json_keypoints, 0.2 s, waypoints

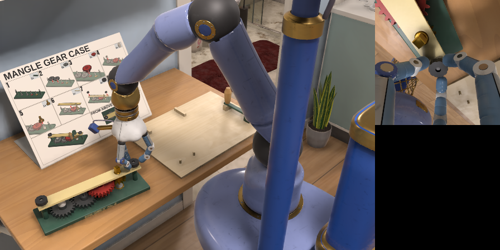R 399 178 84, -1 1 -100, 40 -92 -1, 29, tips 0 -22 145, 20 5 145, -17 18 145. Base. Camera -393 658 843, 62 -53 -58, -66 -75 -1
{"arm": {"points": [399.5, 177.4, 203.9, 389.0, 200.6, 84.1, 408.6, 155.5, 83.8], "thumb": [0.0, -22.1, 144.9], "index": [20.3, 5.4, 144.7], "middle": [-17.1, 17.9, 144.9]}, "base": [0.0, 0.0, 0.000]}

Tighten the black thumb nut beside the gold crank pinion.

{"arm": {"points": [399.8, 177.7, 204.1, 389.0, 201.5, 84.3, 409.1, 155.1, 83.9], "thumb": [0.0, -23.1, 144.9], "index": [20.3, 7.4, 143.7], "middle": [-19.3, 18.4, 144.5]}, "base": [0.4, 0.5, 0.000]}
